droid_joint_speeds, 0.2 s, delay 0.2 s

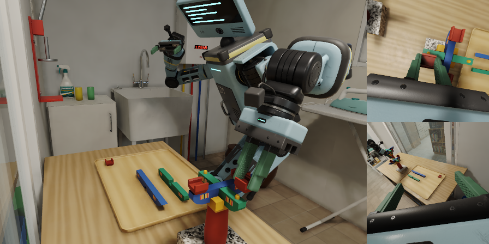R joints 92 35 -26 134 -101 73 24, 421 -56 1193, 41 85 -33, 90 -44 -4, 110. L joints 83 106 -63 69 -73 65 -18, 329 810 969, 36 14 -92, 33 -94 -1, 28. Torso joints 392. Base. Camera 507 1177 1179, -15 -95 -27, -99 15 4

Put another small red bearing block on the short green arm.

[0.00, 0.00, 0.00, 0.00, 0.00, 0.00, 0.00, 0.00, -0.02, -0.08, 0.06, -0.10, -0.05, 0.03, -0.02, 1.00, 0.000, 0.000, 0.000, 0.00]
